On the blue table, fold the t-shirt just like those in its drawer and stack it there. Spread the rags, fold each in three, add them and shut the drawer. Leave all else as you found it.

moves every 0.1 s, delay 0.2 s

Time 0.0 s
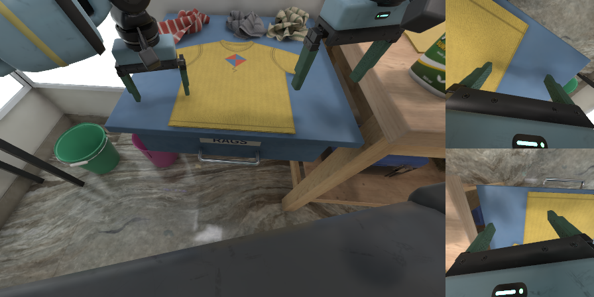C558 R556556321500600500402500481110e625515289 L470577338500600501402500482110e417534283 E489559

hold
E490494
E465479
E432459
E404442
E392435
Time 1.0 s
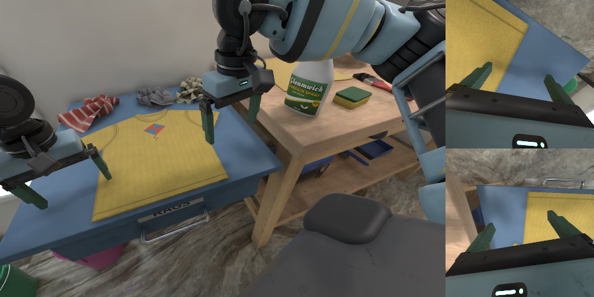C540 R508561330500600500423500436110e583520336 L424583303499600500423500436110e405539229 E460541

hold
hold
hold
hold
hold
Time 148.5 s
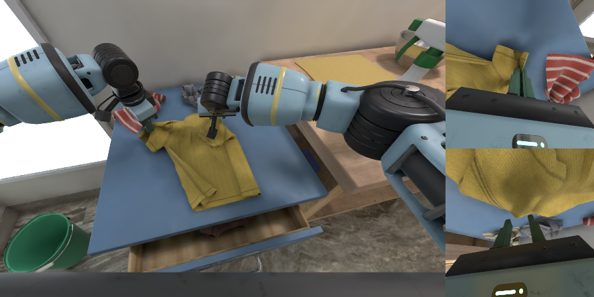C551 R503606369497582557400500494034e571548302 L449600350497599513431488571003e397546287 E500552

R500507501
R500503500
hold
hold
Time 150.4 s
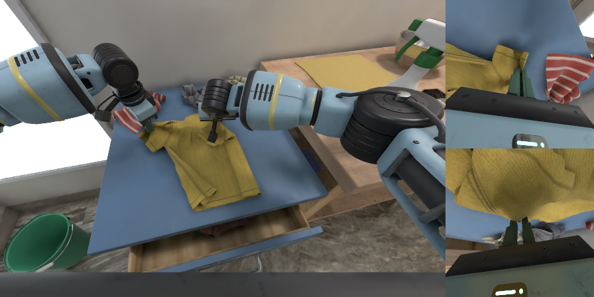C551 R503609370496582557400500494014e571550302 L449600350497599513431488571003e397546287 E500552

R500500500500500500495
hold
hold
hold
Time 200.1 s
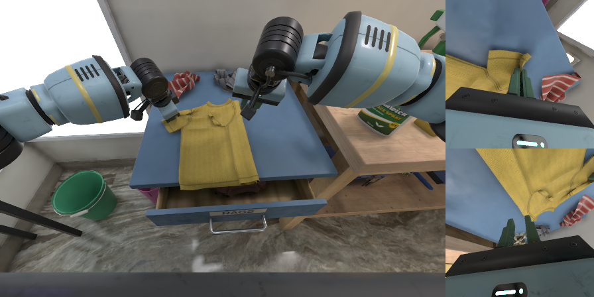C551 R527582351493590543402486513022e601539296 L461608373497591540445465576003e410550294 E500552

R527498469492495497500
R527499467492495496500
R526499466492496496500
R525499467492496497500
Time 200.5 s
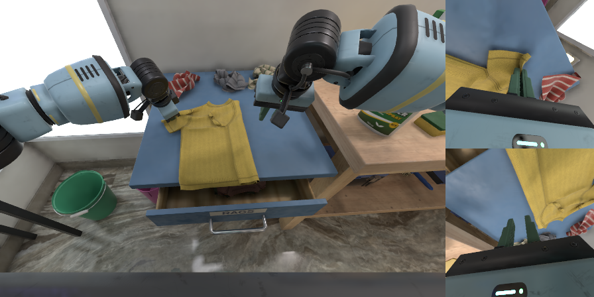C551 R540581336495595532401493507022e615538289 L461608373497591540445465576003e410550294 E500552

R521500474494497497500
R515501481495498498500
R507501490497499499500
hold
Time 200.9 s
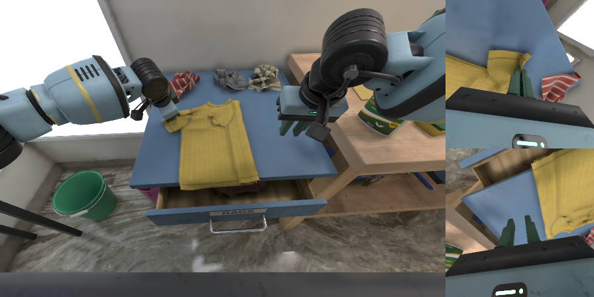C551 R550580323498597523400498502022e622537283 L461608373497591540445465575003e410550295 E500552

hold
hold
hold
L501496501500496498500
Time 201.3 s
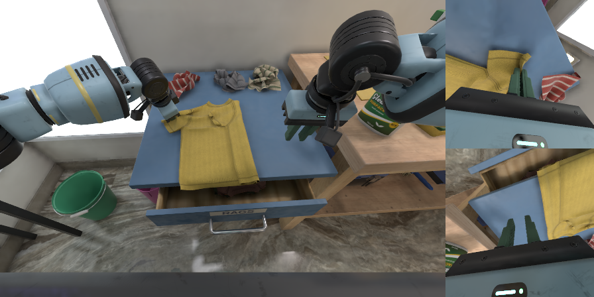C551 R551580322498598521400498501022e623537283 L461608373497591540445465575003e410550294 E500552

L502492503500493497500
L504487504501489496500
L506485505501487494500
L507484506501486494500
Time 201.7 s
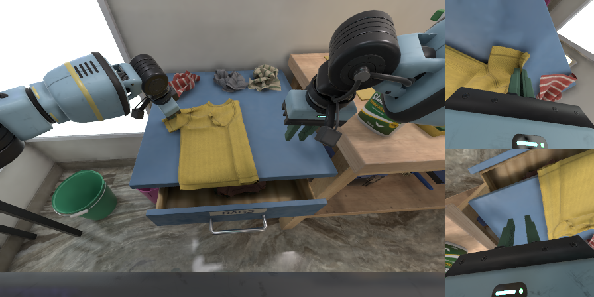C551 R551580322498598521400498502022e623537283 L461605373497592540438467571003e411549295 E500552

L507486505500485494500
L508486505500485494500
L509488504501485493500
L510489504501486493500e508494503
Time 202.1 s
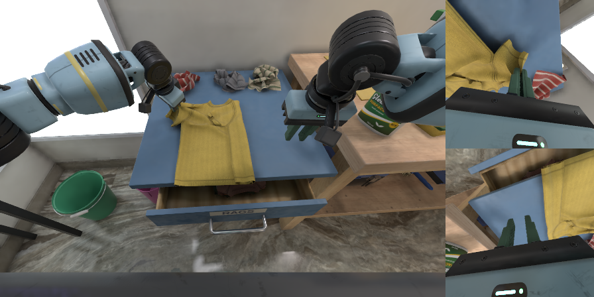C551 R551580322498598521400498502022e623537283 L465599375497591540422473556003e414548296 E500552

L511490504501486493500
L512490503501486493500
L513491502500486493500
L514491503500486493500
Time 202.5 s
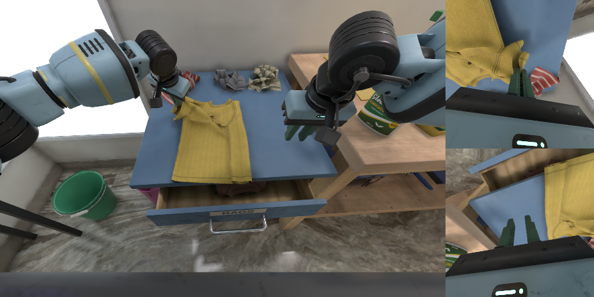C551 R551581322498598521400498502022e623537283 L469594377498591541409481538003e418546298 E500552

L515491503501486493500
L515492502501486493500
L515493502501486492500
L516495502501486492500
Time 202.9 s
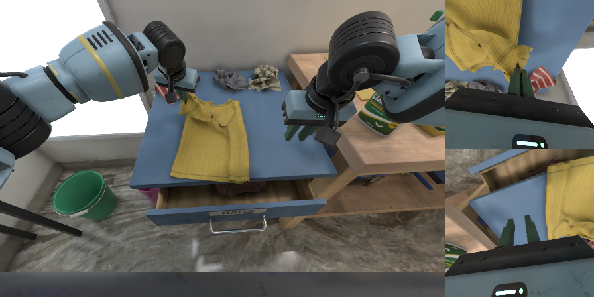C551 R551581322499598521400498502022e623538283 L475591378499591541402491518003e422545299 E500552

L515497502501486493500
L515498502501486493500
L515500502501486492500e511498503
L515502502501486492500e510499502
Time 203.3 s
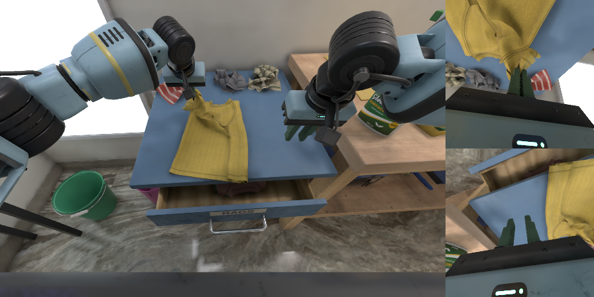C551 R551581322499598521400498502022e623538283 L482588379500591542400502497003e427546300 E500552

L515503502501487492500e511504502
L516505502501487492500e511507501
L515507502501486492500e511506501
L515509502501486492500
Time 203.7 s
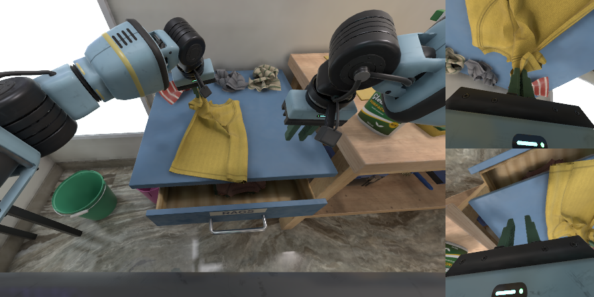C551 R551580322498598521400498502022e623537283 L488589380502590544404514477003e432546301 E500552

L514508502501487492500
L514509502501487492500
L513510502501486492500
L512511502501487492500
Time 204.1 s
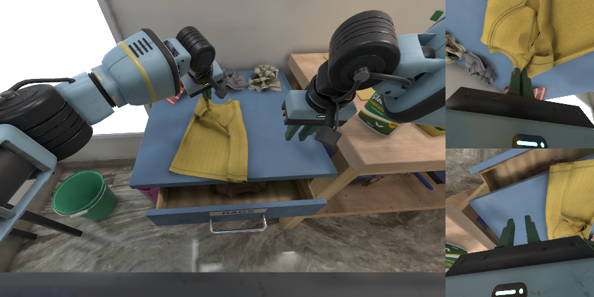C551 R551580322499598521400498502022e623537283 L494593381504589545413525458003e437549302 E500552

L511511502501488491500
L511512501500488491500
L511513501500488491500
L511516501500488492500
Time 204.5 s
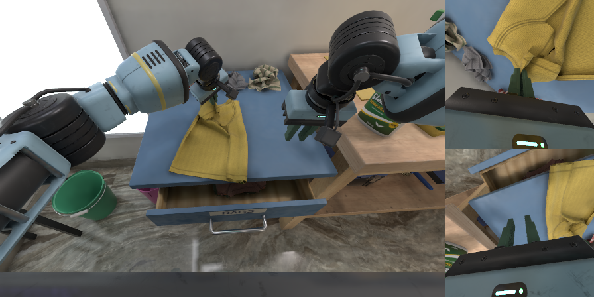C551 R551580322499598521400498502022e623537283 L500598382507588547428537441003e442554301 E500552

L509516502500488492500
L507513501500490493500
L504509501501493495500
L503505500
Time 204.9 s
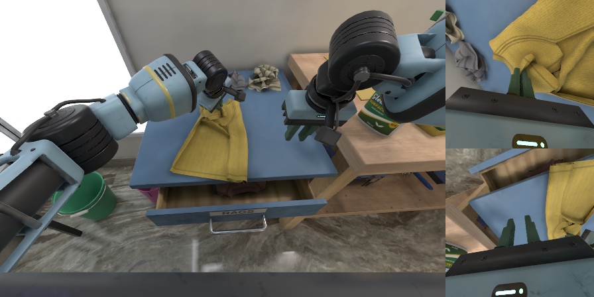C551 R551581322498598521400498502022e623537283 L504604382509587549444545430003e445558300 E500552

hold
hold
hold
R498500499 L496496499500503502500
R495501499501500500500 L493491498500507505500
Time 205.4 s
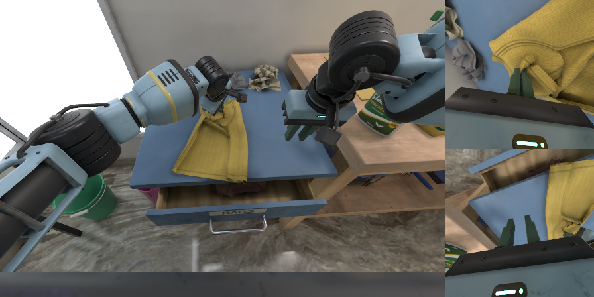C551 R551580322498598521400498502022e623537283 L505606382509586549446546429003e445559300 E500552

R492501498 L490487497499510508500e490487501
R489502497502500500500 L488486496499513509500
R487502497e492498506 L486485495500514510500
R486502497502500500500e492497506 L485487495500514510500
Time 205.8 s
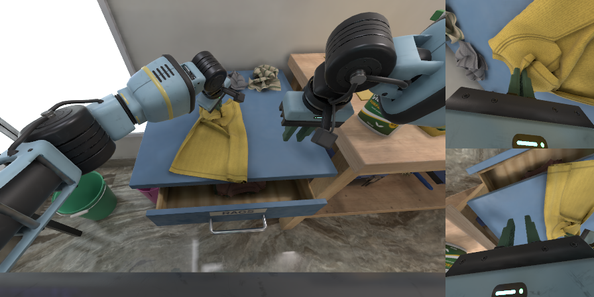C551 R548581321499598522400498502022e621538285 L502601381507587548435541436003e442555301 E500552

R485502497502500500500e490497507 L485489495499515510500
R484504496502501501500 L484492495499515510500
R482504497503501501500 L483492496499515509500
R480504497503501501500 L482492496498515509500
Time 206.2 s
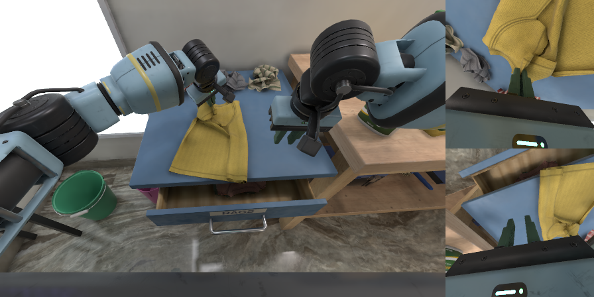C551 R542582320499597525400498502022e617537288 L495596379505588546417529452003e435551301 E500552

R478503497503502501500 L481493497499515509500
R478504497503502501500 L481494497499515509500
R477505497503501501500 L480495498499515509500
R477505497504501501500 L480496498498515508500
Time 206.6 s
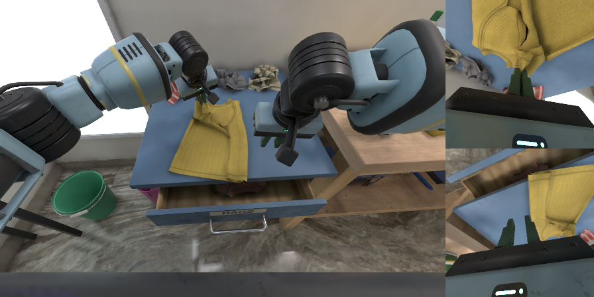C551 R535583319498596529400497504022e612537291 L489594378503590544407519469003e430549301 E500552

R477504497504502500500 L481499497498515508500
R477504497504502500500 L481500497499515509500
R476505498504501500500 L482502497499515509500e486495496
R476506497504501500503 L482504497499515508500e487495497
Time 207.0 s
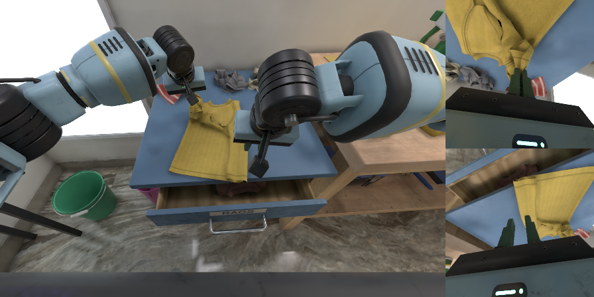C551 R523585317498594535400496506022e600538296 L479592376501591542400504493003e423547299 E500552

R475505498504501500500 L482506497499515508500
R474505498505501499500 L482508496498515507500
R474506498505501499500 L482509497498515507500
R474506498504501500500 L484509497499515508500
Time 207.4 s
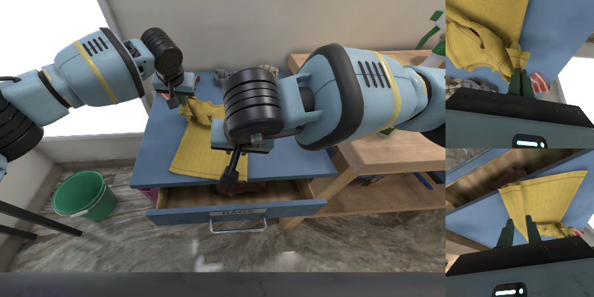C551 R514587317499592539400495507025e592539299 L472594375499591541401493513003e418546298 E500552

R475506498504501500500 L486509498499515508500
R475506498504502499500 L488508498499514507500
R475506499504502499500 L489508499499511505500
R475506499504501499500 L491509499499509504500
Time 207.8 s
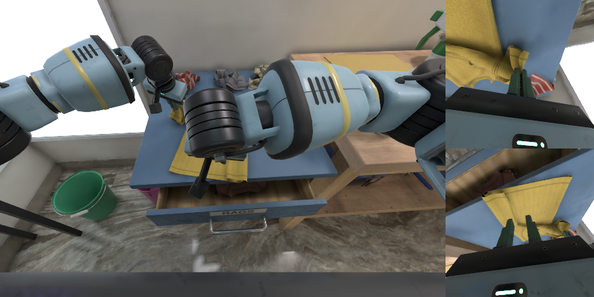C551 R502590316501589546400496509025e576540302 L465598374497592539409482537003e413547296 E500552

R475506499504501499500 L492509499499509504500
R475506500504501499500 L493509499499509504500
R475506500504501499500 L494510500499509503500
R477506500504502499500 L495510500499508503500
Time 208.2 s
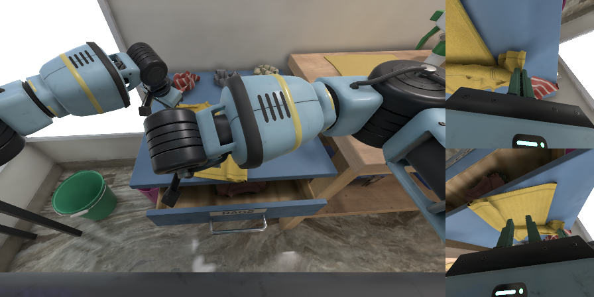C551 R492593315503586550401497511025e566541302 L461601373497592538416477549003e411548295 E500552

R481504500 L496508500500506503500
R487503500502500500500 L498505500500505502500
R493502500
hold
